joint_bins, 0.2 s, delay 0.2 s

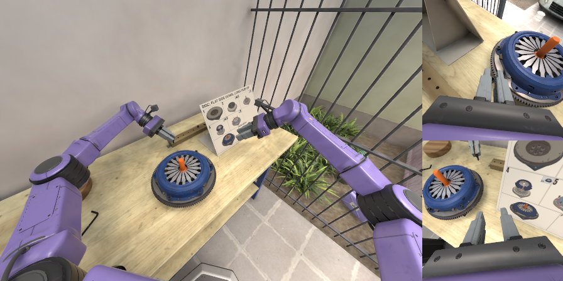R joints 82 30 110 72 93 81 -74, 615 -21 1029, 5 77 -64, 100 -6 0, 32. L joints 81 52 101 56 102 111 -127, 594 296 973, -6 -82 -58, -100 8 0, 11. Torso joints 704. Base. Camera 132 16 1426, 72 14 -68, 19 -98 0

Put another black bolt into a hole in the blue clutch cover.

128 128 128 128 128 128 128 88 134 134 115 137 115 153 95 0 128 128 128 128
